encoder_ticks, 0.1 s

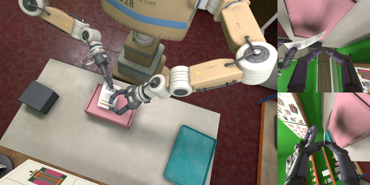R joints 63 33 -114 122 38 -38 -118, 404 1 155, 65 72 -25, -34 -3 -94, 0, tips 0 -6 146, 0 6 146. L joints 105 30 -121 104 -17 -5 12, 484 45 168, 36 -65 -67, 87 49 0, 8, tips 0 13 146, 0 -12 147. Torso joints 480. Base. Camera 650 189 854, -35 -9 -93, -39 92 6
2766,2427,746,3438,2477,1621,709,0,0,-6,146,0,6,146,3240,2387,669,3231,1860,1995,2182,8,0,13,146,0,-12,147,480,0,0,2048

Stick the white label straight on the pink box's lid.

2776,2425,748,3409,2448,1636,752,0,0,2,142,0,-6,141,3240,2387,669,3230,1860,1995,2182,8,0,13,147,0,-12,147,480,0,0,2048
